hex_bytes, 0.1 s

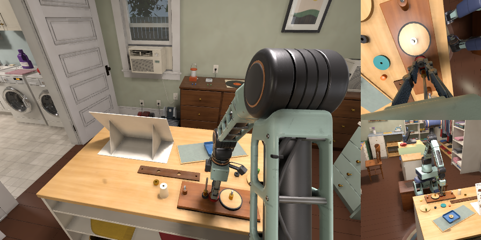R 144 622 443, -1 100 -1, -17 -1 -99, 21. Base. Camera 684, 0 52 85, 100 0 0

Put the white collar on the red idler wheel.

8047FC812800800800E9A800800800
